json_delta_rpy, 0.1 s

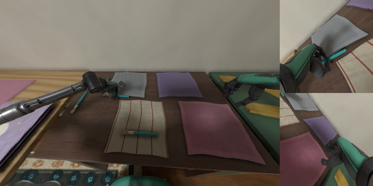R 444 -367 904, 0 -1 -100, 94 35 0, 35, tips 15 22 124, 21 72 125, 4 72 125, -12 73 122, -28 75 109. L 550 157 791, 2 0 -100, -100 2 -2, 2, tips 17 -34 107, 19 -56 108, 6 -45 64, -10 -41 58, -22 -41 53. Base. Head 3 32. Camera 182 -19 1196, 70 6 -71, 5 -100 -3

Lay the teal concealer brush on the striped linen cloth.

{"left": {"grip": 0.00}}
